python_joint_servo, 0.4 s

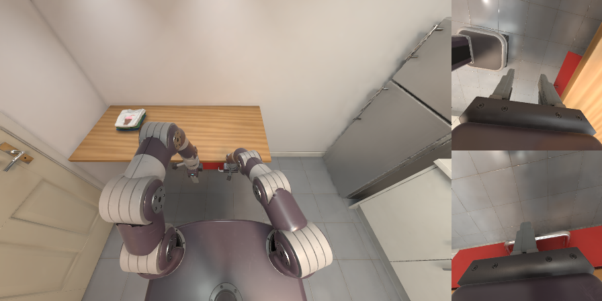R joints -18 87 17 44 1 26 17, 543 -30 714, 11 4 -99, 0 100 4, 0. L joints -4 26 51 80 0 22 -86, 428 165 890, 0 0 -100, 100 0 0, 51. Torso joints 784. Base. Head 0 52. Camera 18 1 1653, 62 0 -79, 0 -100 0
right.servo_j([-0.315, 1.512, 0.292, 0.764, 0.014, 0.458, 0.302])
right.gripper.move(0.000)
left.servo_j([-0.065, 0.453, 0.894, 1.403, 0.000, 0.392, -1.509])
left.gripper.move(0.051)
torso.move(0.784)
base.move(0.000, 0.000, 0.000)
head.move(-0.001, 0.906)

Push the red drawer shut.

right.servo_j([-0.333, 1.329, 0.435, 0.954, -0.007, 0.292, 0.338])
right.gripper.move(0.022)
left.servo_j([-0.064, 0.451, 0.894, 1.405, 0.001, 0.392, -1.510])
left.gripper.move(0.058)
